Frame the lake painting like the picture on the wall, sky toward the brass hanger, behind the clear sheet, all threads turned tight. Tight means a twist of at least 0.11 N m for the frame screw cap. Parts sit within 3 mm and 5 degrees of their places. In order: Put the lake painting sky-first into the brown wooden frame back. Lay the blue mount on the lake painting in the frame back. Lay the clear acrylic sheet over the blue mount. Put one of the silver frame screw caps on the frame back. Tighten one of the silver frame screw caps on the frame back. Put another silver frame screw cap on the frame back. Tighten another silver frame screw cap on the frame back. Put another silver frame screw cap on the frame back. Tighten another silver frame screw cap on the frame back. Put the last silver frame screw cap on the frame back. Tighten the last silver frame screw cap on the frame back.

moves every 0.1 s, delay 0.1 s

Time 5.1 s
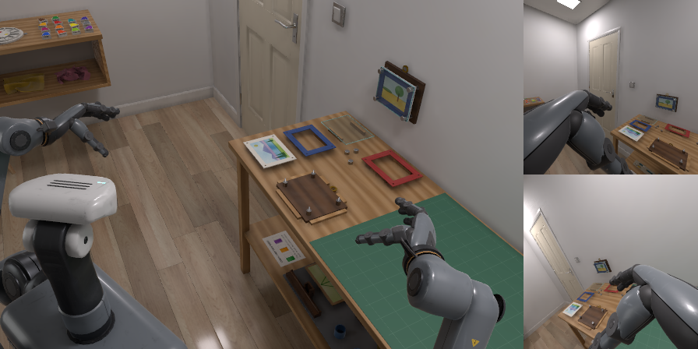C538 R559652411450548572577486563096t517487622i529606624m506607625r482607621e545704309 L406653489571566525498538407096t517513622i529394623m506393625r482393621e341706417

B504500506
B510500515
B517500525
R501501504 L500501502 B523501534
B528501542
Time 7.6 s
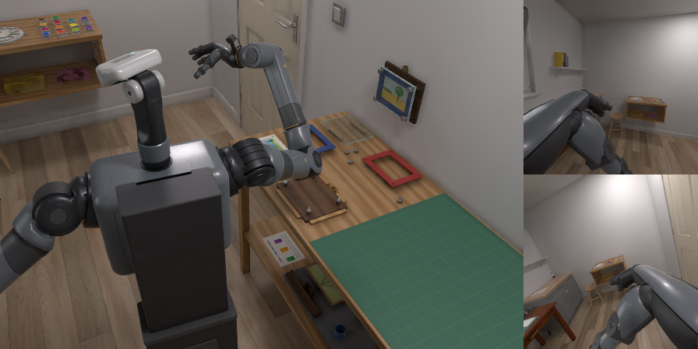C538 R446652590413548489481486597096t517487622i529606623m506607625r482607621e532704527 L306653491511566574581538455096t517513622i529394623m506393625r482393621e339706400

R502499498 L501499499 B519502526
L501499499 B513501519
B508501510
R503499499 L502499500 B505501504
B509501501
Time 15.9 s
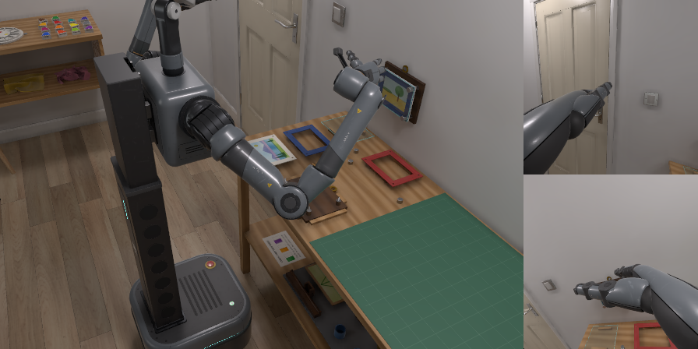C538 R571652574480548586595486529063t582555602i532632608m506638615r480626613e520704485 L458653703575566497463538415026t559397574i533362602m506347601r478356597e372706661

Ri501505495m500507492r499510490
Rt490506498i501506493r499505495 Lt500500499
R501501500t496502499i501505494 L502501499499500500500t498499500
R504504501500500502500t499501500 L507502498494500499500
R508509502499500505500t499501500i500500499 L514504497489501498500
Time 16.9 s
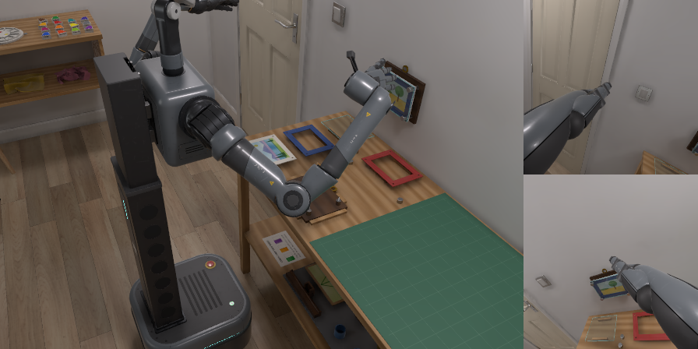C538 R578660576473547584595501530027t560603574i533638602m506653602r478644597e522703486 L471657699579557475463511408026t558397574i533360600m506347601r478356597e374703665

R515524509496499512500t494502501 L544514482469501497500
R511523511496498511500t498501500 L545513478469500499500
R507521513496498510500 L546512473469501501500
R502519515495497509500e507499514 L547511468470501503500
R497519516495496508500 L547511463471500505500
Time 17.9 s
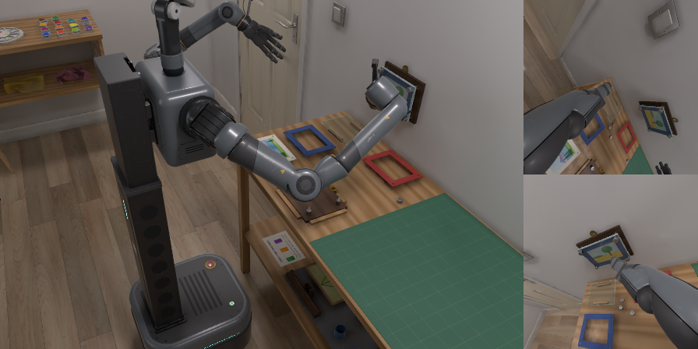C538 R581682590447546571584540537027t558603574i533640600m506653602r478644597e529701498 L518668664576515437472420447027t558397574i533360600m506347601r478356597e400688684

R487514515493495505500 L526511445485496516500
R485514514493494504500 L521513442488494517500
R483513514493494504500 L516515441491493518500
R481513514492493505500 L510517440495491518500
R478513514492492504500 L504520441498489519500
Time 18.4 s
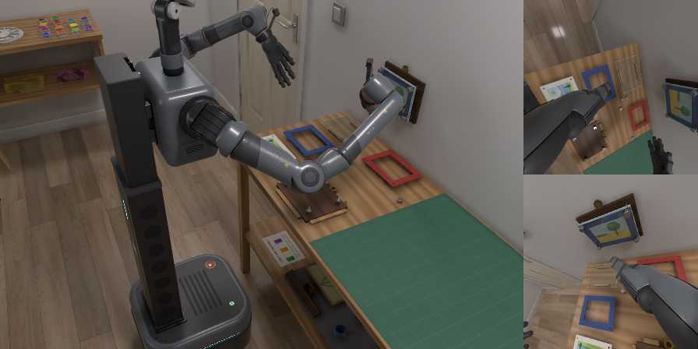C538 R573690598436549559576553539027t558603574i533640600m506653602r478644597e531699504 L531676634577522440504405470027t558397574i533360600m506347601r478356597e426681688

R475514513491492504500 L496524442502485519500e559490485
R472515512490491504500 L488528447506481518500e559490478
R469515511489490503500 L481531455510478515500
R468515509489490502500 L476531466513475511500e547478475
R468514507489490502500 L473528482516474505500e536465479
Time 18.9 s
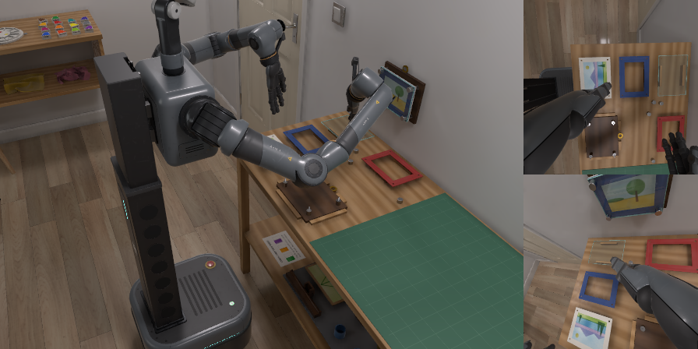C538 R559698604424552538564565540027t558603574i533640600m506653602r478644597e533698510 L528691606580551467543414471027t558397574i533360600m506347601r478356597e457675678

R468515507489489502500e503496510 L473527495516474501500e528459480
R465519510490487501500e504494511 L476530505514473500500e523464480
R460525514491484501500e504494513 L481534511511472500500e519472480
R457530519493480500500e502497520 L490537516505473500500e512480485
R456535523495479499500 L495538518500476499500e505495494
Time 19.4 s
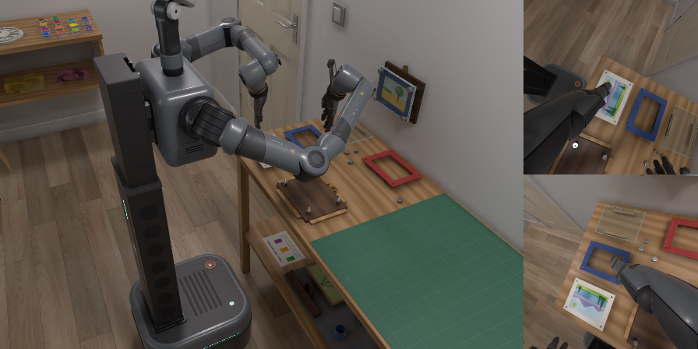C538 R539708608417554509553575540027t558603574i533640600m506653602r478644597e535696516 L515708605580555523560424475027t558397574i533360600m506347601r478356597e472657667

R458537525497481499500 L495538520497480499500e498511503
R462535524498485499500 L491536519497485500500
R468531521498490499500 L488531518498490501500
R475526517499495499500 L487527515499495500500
R482521512 L487522512499498500500
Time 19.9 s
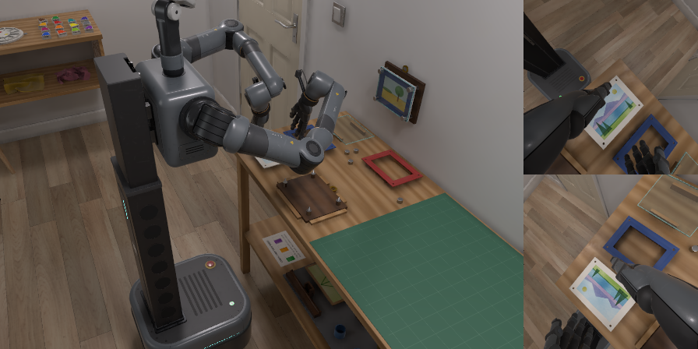C538 R518727620419555479540577549027t558603574i533640600m506653602r478644597e532700531 L511727616569555548563423498027t558397574i533360600m506347601r478356597e471661668

R488515508501500500500 L489515508
R494508505 L494507504
R499502501500500500500 L498502501
hold
hold
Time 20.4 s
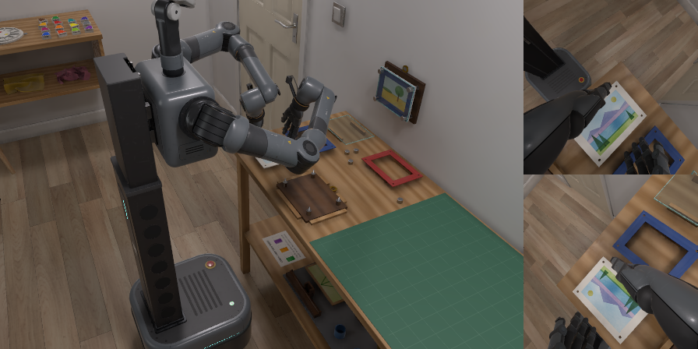C538 R513734624420555477539577550027t558603574i533640600m506653602r478644597e530702534 L506734620568555548563423500027t558397574i533360600m506347601r478356597e467664672

R498505502 L497507500500500501500
R497511503501500499500 L495514501
R496516502 L498518502500501501500
R496517500 L501517502
R495511498 L503511502
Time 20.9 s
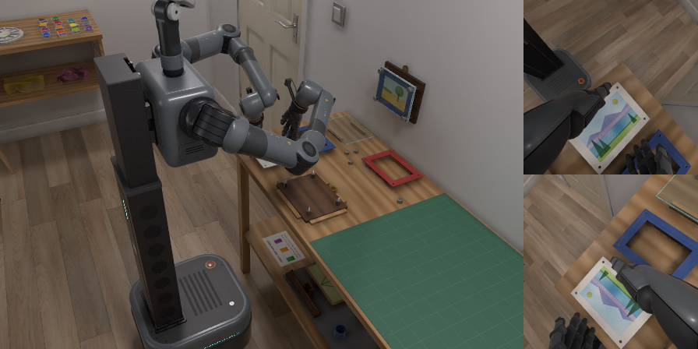C538 R512738624420556478540577550027t558603574i533640600m506653602r478644597e529704534 L505739621567556548564423499027t558397574i533360600m506347601r478356597e467666672

R495504497 L505505502
R495501497 L506501502
R494500497 L505500502
R494500497 L505499502
R495500498 L505499503
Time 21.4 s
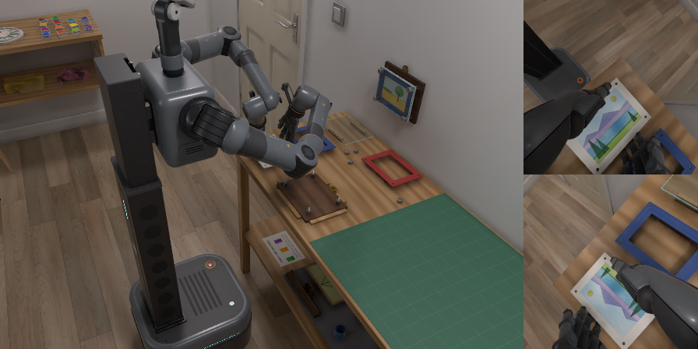C538 R509741623420556478540576551027t558603574i533640600m506653601r478645596e528706533 L507743622567556548565424499027t558397574i533360600m506347601r478355596e467668672

hold
R497500499m500497503 Lr500503503
Rm500497504r500497504
Rm500496504 Lm500502503r500504504
R498499499r500496505 L502499501m500503504r500503504
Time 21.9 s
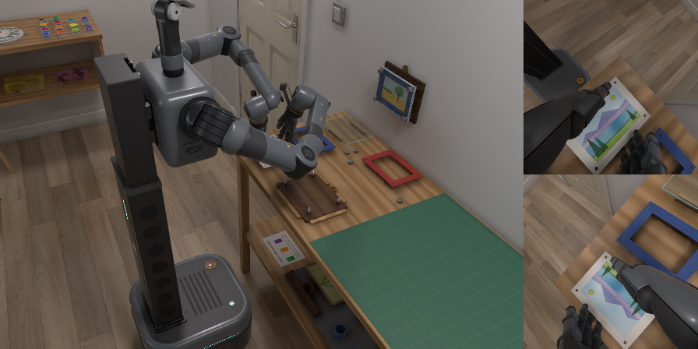C538 R508741623421557478541576551028t557603574i533640600m506655598r478647594e528706532 L508742622567557548565424499028t558397574i533360600m506345598r478354594e467668672

R498494499m500496505r500497504 L502494501
R498488498 L503487501m500505506
R498480497500502501500 L503479500501502498500r501505506
R499476496499505501500m500495506r500496504 L503475498501505498500m500505507
R500479493499508502500m500494507 L505479496501508498500r501505506
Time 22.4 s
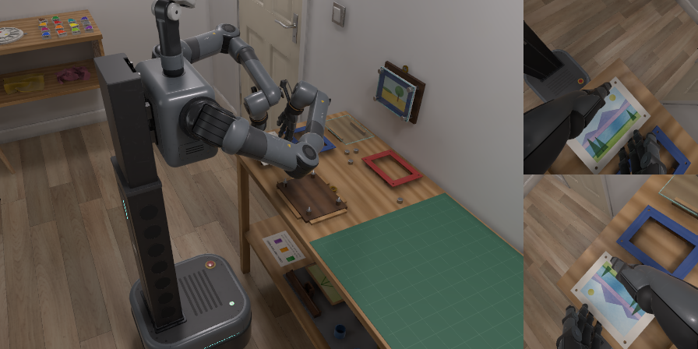C538 R509737623421558480542575550028t557603574i533640600m506655599r478647594e529704531 L508738622567557547565424499028t558397574i533360600m506345599r478354595e467665672

R501486490500511502500e499504484 L506486494501512498500
R502492489500514502500m500494507r501494506e497507481 L507492493501514498500m500506507r501505506
R502495489499515503500 L508495493501515498500m500507507
R501497488499515503500m500494507 L508496492500516498500m500507508
R501497488499516502500m500494507r501494506 L508496491500517498500m500506506
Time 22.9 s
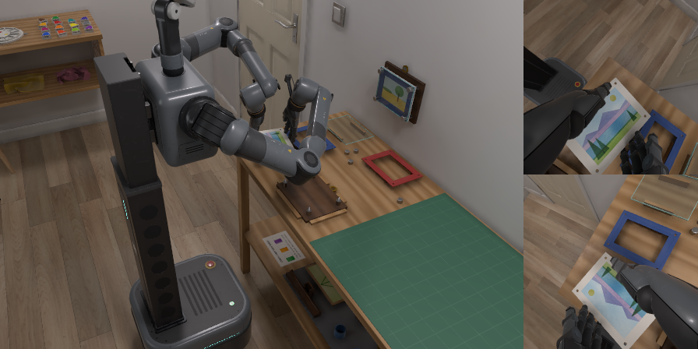C538 R511729619418558498552575540027t557603574i533640600m506654600r478645596e530705523 L510731618576558531564425484027t558397574i533360600m506346601r478355596e466660673

R501497488500517502500r501495505 L509496491501517498500m500504505
R501497487500517503500 L509496491501518497500i500500499m500506505
R502497487500518503500i500500499m500495505 L510496490500519497500m500504504
R501497488500518503500r500496505 L510496490500519498500i500500499r501504504
R501497488500518503500i500500499m500494506e491507479 L509496490500519498500i501496495m500505506
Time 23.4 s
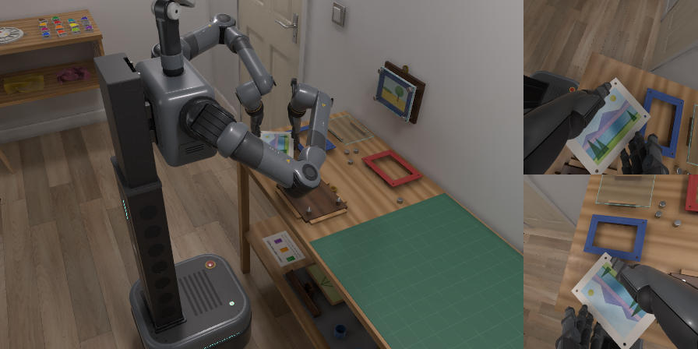C538 R514728613422558524562575522027t557603574i533640600m506654601r478644596e528706510 L513729612581558505556425465026t558397574i533362602m506347601r478355596e463657675

R501497488500518503500i501504495m500493507 L509496489499519497500m500506506r501505505
R501498489500518503500r501494507 L509497489499519497500
R501499489501518502500 L510498489499519498500r501505506
R501499489501518502500 L510499489499519498500m500507507e495495502
R501499490501518503500 L510499488499519497500m500506506
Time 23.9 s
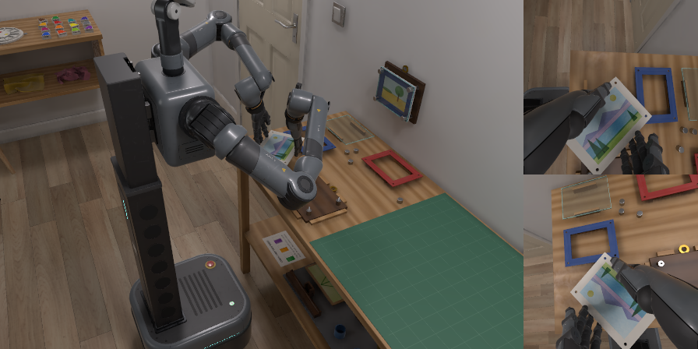C538 R517727607435558549566575500026t557603574i533639601m506653601r478644597e524708498 L516728606578558477541425449027t558397574i533361601m506347600r478355596e460655677

R501500490501518503500m500493507 L510499488499519497500r501506506
R501500490502518502500 L510499488499519498500m500505506
R501500491502518502500 L510499487498519498500
R501499491502518503500m500493507e489505488 L510498487498519498500
R501500491502518503500m500494506e489506490 L510499487498519497500m500507508
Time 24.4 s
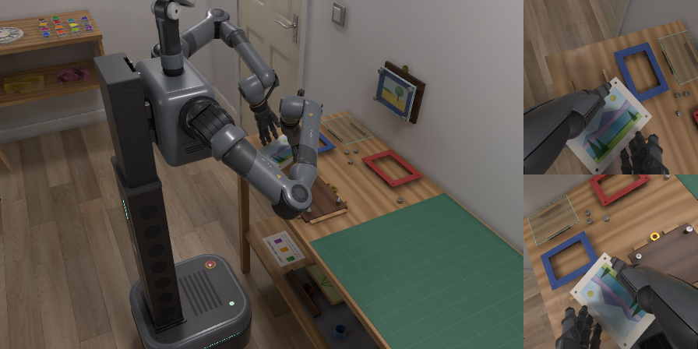C538 R521727601455557569562575478026t557603574i533639601m506652602r478644597e520708489 L519728599566558452522424438027t558397574i533360601m506346600r478355596e458653678

R502500491502518502500e490505491 L509499486498519497500r501506507
R502499492502518502500m500494507 L509499486498519498500
R502499492502519502500 L509499486497520499500m500507508
R503500492502519501500 L508499485497520499500m500507508
R503500493503518501500 L508499485497519498500r501506507
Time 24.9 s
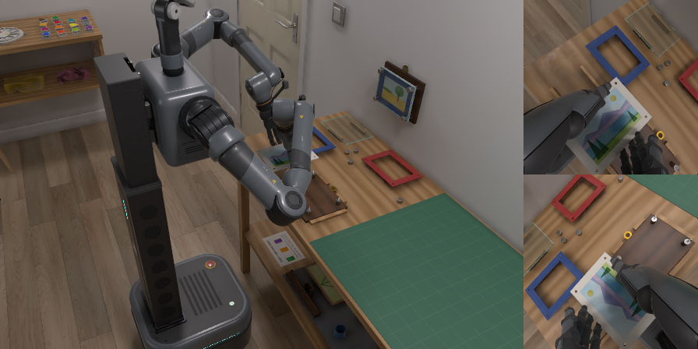C538 R524727595481557580551576458026t557603574i533640601m506653601r478644597e516709484 L523728593545558432500424435027t558397574i533360601m506347601r478355597e457654678

R503499493503518501500 L508499485497519499500
R504499493503518501500 L508500484497519499500m500506507
R504499493503518501500r501495506 L508500484497519499500
R504499494503518501500e493509502 L507499484497519499500m500505506r501507506
R505499494503519500500e495508503 L507499484497520499500m500507507
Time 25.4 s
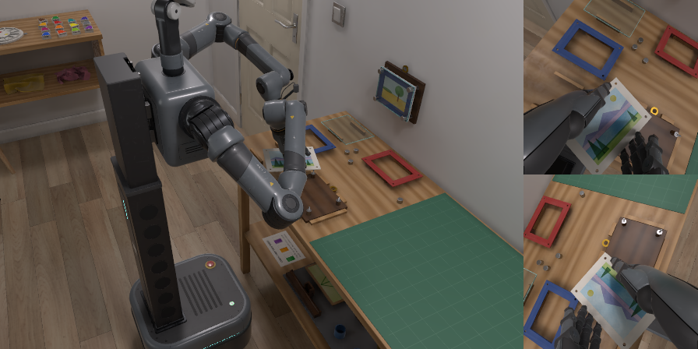C538 R527727589508557582534576444027t557603574i533640601m506653601r478644597e514710482 L526728587520558421478424439027t558397574i533360601m506347601r478356597e460657677

R505499493503519500500r501496505e500501502 L506500483496520500500m500506506r501506505
R506499493503519500500e506494500 L506500483496519500500m500506506r501506506
R507500493503519500500e508491501 L506500483497519500500r501505506
R507500493503518499500r501495506e508491502 L506500483497519501500m500506506
R506500493503518499500r501495505e509491503 L505500483497519501500
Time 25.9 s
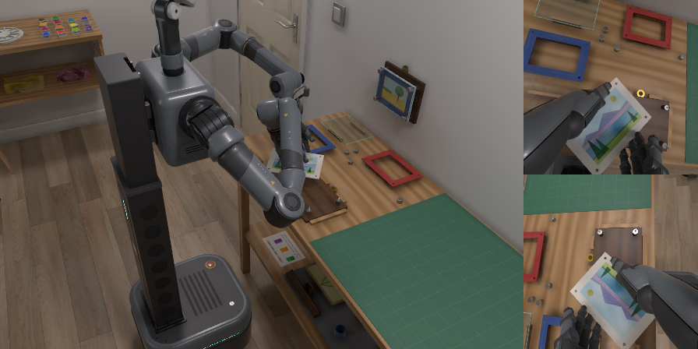C538 R531727583536556574512576436027t557603574i533640601m506653601r478645597e516709483 L529728582492557419458424451026t558397574i533360600m506347602r478357597e465663674

R507500493503519499500r501495505e510491504 L504501483497519501500
R508500494502519499500r501496504e510492505 L504502483497519501500
R509501494502518499500e509491505 L504502482497519501500r501505506
R509501493503519498500e509491505 L504502482497519502500m500506506
R509501492503519498500m500495505e508491505 L503502482498519502500
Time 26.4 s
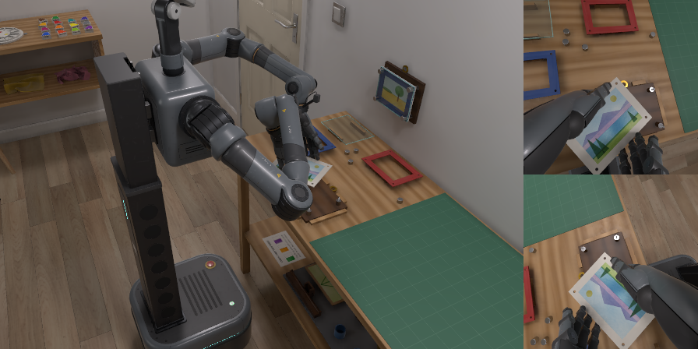C538 R534728577558557558490576436026t557603574i533640601m506652603r478643599e521704486 L533729576465557426444424468026t558397574i533360600m506347602r478356597e473668666

R510500493502519498500r500497502e509492505 L503501482498519502500m500506506r501506506
R510500493502518498500r500497501e508491506 L503501483497519502500
R509501493502517498500m500496504r500498500e508490504 L502502484497518502500
R509501494502516498500r500498500e508489503 L501502486498516502500m500506506
R508500495502514498500m500495505r500497501e507489503 L501501487498513502500m500506506
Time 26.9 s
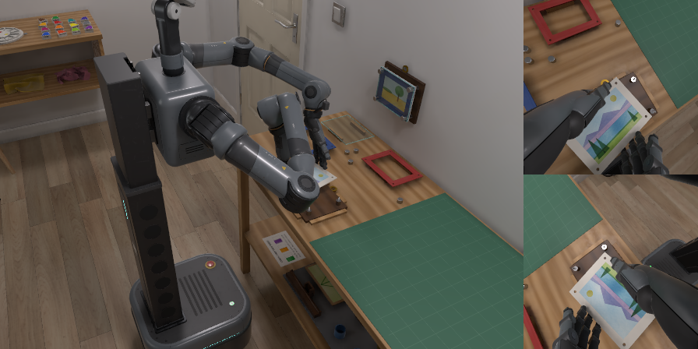C538 R538729571574557536470576443026t557603574i533640601m506653602r478644597e526699489 L536729570442557442437423489026t558397574i533360600m506348602r478357598e481672654

R507500496502510498500r500500499e506489501 L500501489498510502500m500505506r501504504
R506500497501507498500r500501498e504493501 L498501492499508502500
R505499500501504498500m500494507r500497504e503496500 L497500494499505502500
Rm500493508 Lm500505505
Rr501496506
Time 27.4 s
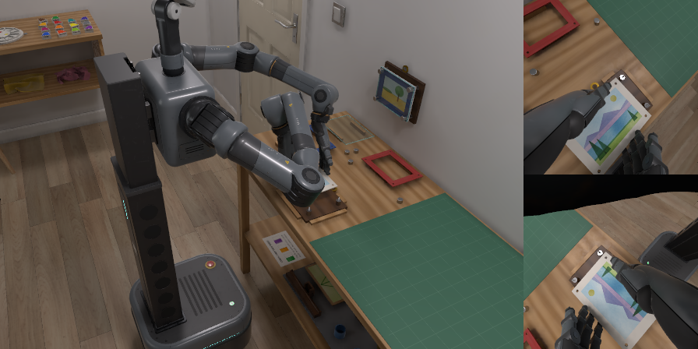C538 R540729568579556524461576449027t557603574i533640600m506655599r478646593e528696490 L538730567433556452436423499026t558397574i533360600m506348602r478357599e485673647

Rm500492509 Lr500503503
Rm500492509r501496506
Rm500492509 Lm500504505
Rm500492509r501497504
Rr501496505 Lm500505505
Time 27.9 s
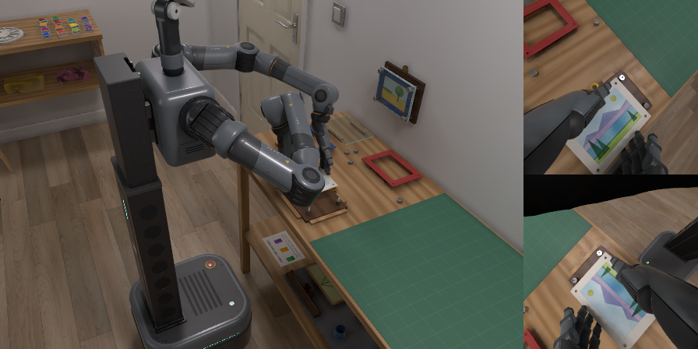C538 R540729568579557524461576449027t557603574i533640600m506653601r478645596e528695490 L538730567433556452436423500026t558397574i533360600m506347601r478356597e485673647

Lm500505505
R504499501m500493507
R506501498501501497500m500492508 L498503493498501502500
R508503493500501497500m500493507r501496504e500490492 L501505489497501502500m500505506
R511506489499501497500m500493507e502482488 L504507484497502502500r501504505
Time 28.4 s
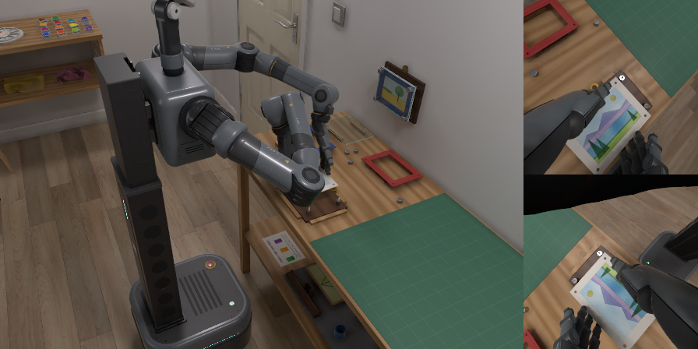C538 R540729567579556523461576449026t557603574i533640600m506653602r478644597e528695490 L538730566433556452435424500027t558397574i533360600m506347601r478356597e485673646

R513507487499501497500e501480487 L505509482497502502500
R511508488e499484488 L504510484497502502500
R509508491500501498500m500494506e499488490 L502509487
R507505496e500493495 L499506492
hold
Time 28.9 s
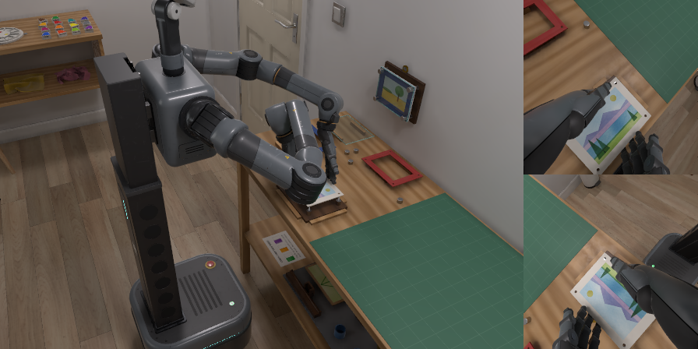C538 R544734561580556520460575447026t557603574i533640600m506652602r478643598e528687484 L542734560432555451436424504027t558397574i533360600m506347601r478356597e488677638

hold
Rm500495505
hold
L496500496
R503500500502500497500 L495500495500501501500r501503504
R502500499503500497500 L495501495m500505505
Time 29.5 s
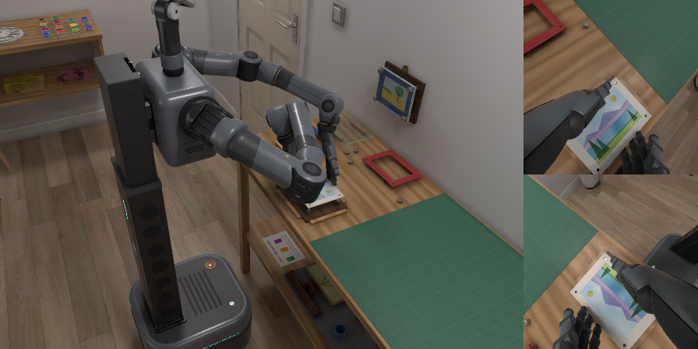C538 R544734560580556520460575447026t557603574i533640600m506652602r478644597e529687483 L543735559432555451435424504027t558397574i533360600m506347601r478356597e488677637

R502501499 L494502495
R502502500r500498503 L494503496500500502500r501505505
R503502501 L495503497m500505505r501506506
R504501502 L497502498r501505505
R505501503m500495506r500498502 L497502498499501502500r501503503
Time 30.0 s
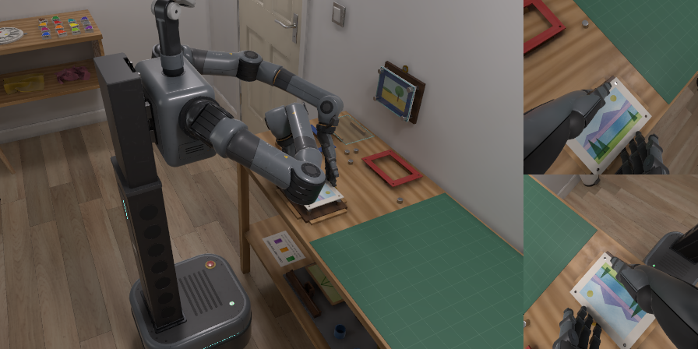C538 R544735560581555521461576448026t557603574i533640600m506652602r478644597e528686482 L542736558433556452435424502026t558397574i533360600m506348602r478356598e488677637

Rr501497503 L497502497
R504500501m500495505
R503500500 L495501496
R501500500 L494502496m500505505r500502503
R501500501 L494502497
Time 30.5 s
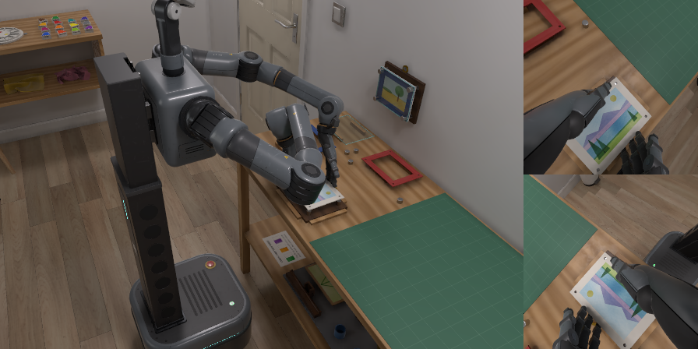C538 R544736560581555521461576448026t557603574i533640600m506653601r478644597e528687482 L543736558433556452435424503026t558397574i533360600m506348602r478356597e488677636

R502501501m500495506
R504501502 L497502498m500504505r500502502
hold
R503500502502500498500 Lm500505506
Rm500495505 Lm500505506
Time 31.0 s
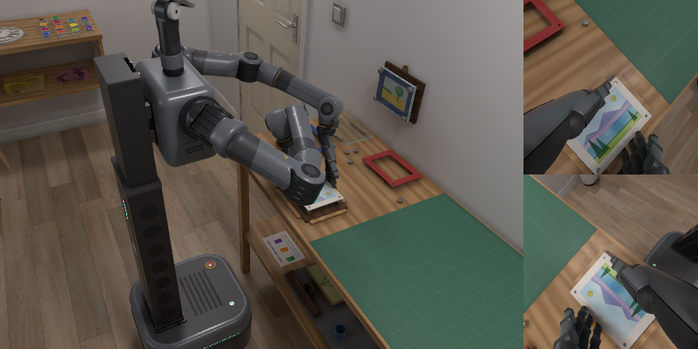C538 R544736560581555521461576448027t557603574i533640600m506653602r478644597e528687482 L542737558433556452435424503027t558397574i533360600m506347601r478355597e488678636

R503499501 Lr500503502
R503499501
R501502500i500503496 L498503498m500505505r501503503
R499505499m500496505 L500506500m500506506r501504504
R496503498 L503505501m500505505
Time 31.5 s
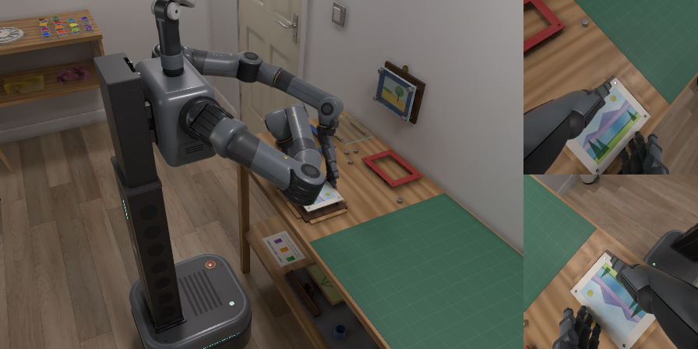C538 R544737560581555521461577449026t557603574i533640600m506652602r478644597e527687481 L543737558433556452435424503027t558397574i533360600m506347602r478356597e488678636

R494500497 L505501502r501504503
R494495496m500497503r500500501 L506495502m500502502r500500501
R494489496m500499500r500502498 L506489502m500499499r500498499
R496481497m500503496 L504481501500499500500m500497496
R499474499501499500500m500504495r500502497 L502473501501498501500m500496496r500497497
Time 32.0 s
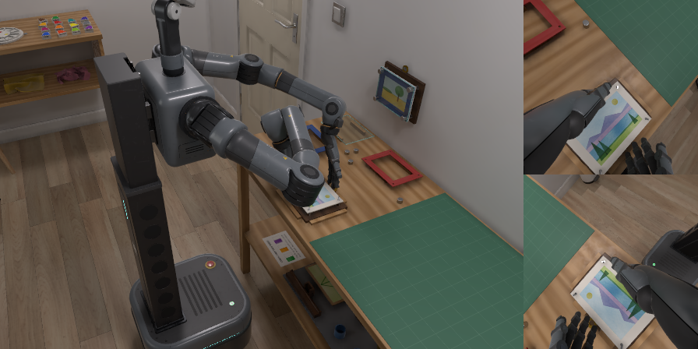C538 R541736558582554522462578450024t557603574i533640600m506648607r478643599e527686480 L545737559432555452436423504025t558397574i533360600m506351606r478359600e489678633

R501471504501495501500m500504496r500503497 L500470507501495501500m500497497
R502472508501491501500 L499472514501491500500
R502482516501487500500r500503497 L500482525500487500500
R503493522500484500500r500502497 L500493532500484501500
R503499525500482500500 L499499536500482501500
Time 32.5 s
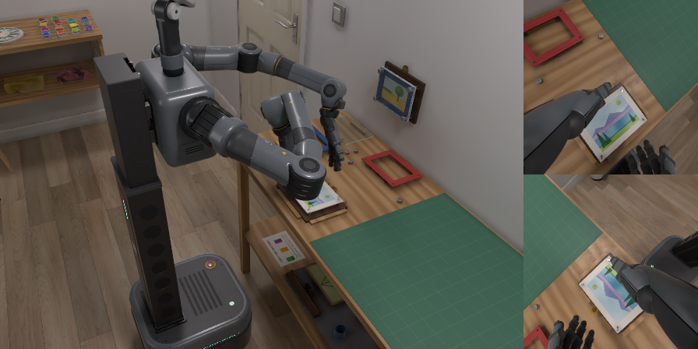C538 R541722561578554532468578447027t557603574i533640600m506653601r478645597e528680479 L546723565438556444436423494027t558397574i533360600m506347602r478356597e487671643

R503500525500482500500 L499500535500482500500
R503500524500482500500r500501498 L498500534500483500500
R503500524500482499500r500501498 L498500534500483500500i500500499
R503500524500482499500i500500499r500502497 L499500535500482500500e478493528
R504500525500482500500r500502497 L499500534499482500500i500500499e479492525
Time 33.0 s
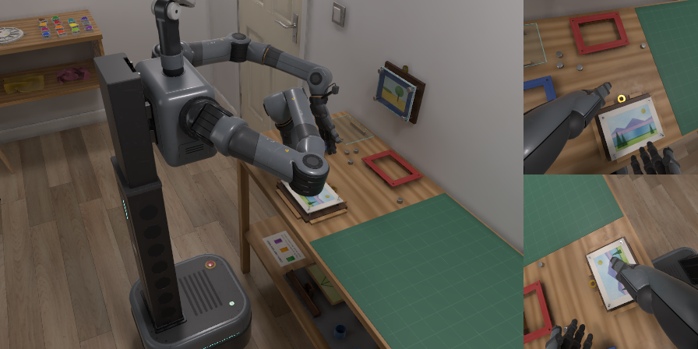C538 R542722576563554556488578438027t557603574i533640600m506653601r478642600e530680483 L547723583460555427442423473026t558397574i533360600m506347602r478356597e477669662

R504500525500482500500i500500499 L498500534499483500500i501496495e478495523
R504500525501482500500i501504495 L497500534500483501500
R505499525501482500500 L497499533500482500500
R506499525500482500500 L496500532500482500500
R508500526500482500500 L495500532500482500500
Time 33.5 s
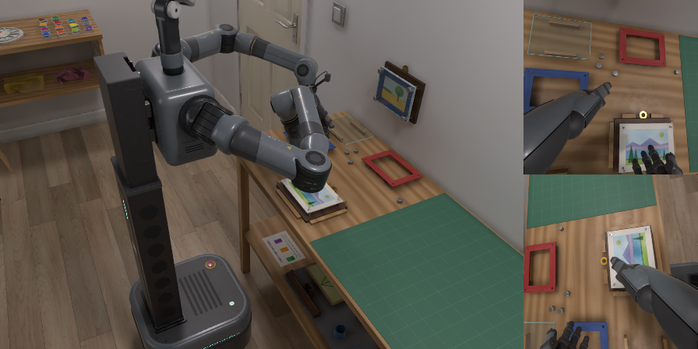C538 R544722590541554574509578438026t557603574i533639601m506653601r478642601e532680487 L547723602487555417455423456026t558397574i533361601m506347602r478356597e464666674

R508500527500482500500 L495500532500483500500
R508499527500482500500 L495500531500483500500
R508499527500482500500 L494500531500482501500
R509500527500482500500 L494500531500482501500
R509500527500482500500 L495500531500483500500
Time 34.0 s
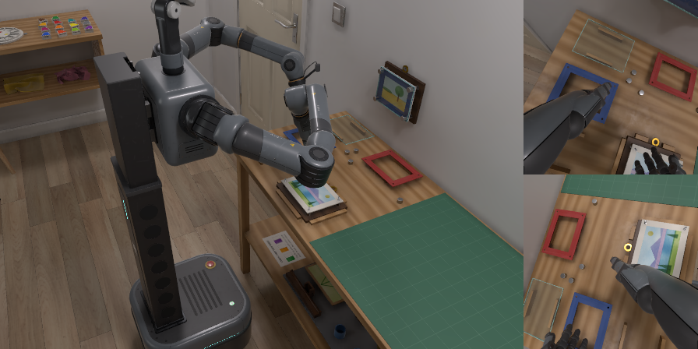C538 R548722605514555583529577444027t557603574i533639601m506653601r478642601e535682494 L545723619515555418472422443026t558397574i533361601m506347602r478356597e451662682

R508500527500482500500 L495500531500483500500
R508500528501483500500 L495501531500482500500
R508505531501484500500 L496505533500483500500e483491505
R508511533500485500500 L496510535500486500500
R506516532500490500500 L498515533500490500500
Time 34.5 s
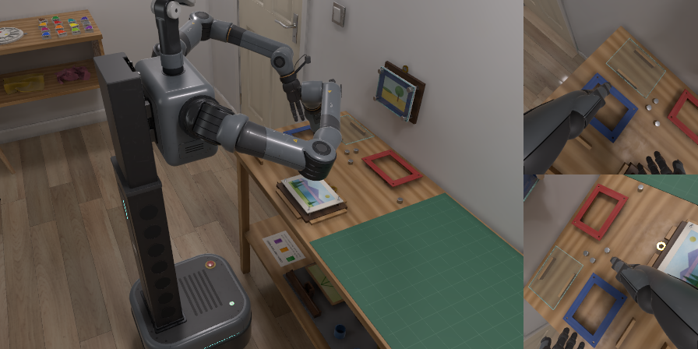C538 R551723621486554583546577457027t557603574i533639601m506653601r478642601e537684505 L543724636541555427492422437026t558397574i533361601m506347602r478356597e441658686

R504518527500495499500 L500519528500494500500
R502517520500498499500 L500518521
R501514514 L500514515
R500508508 L500508507
hold
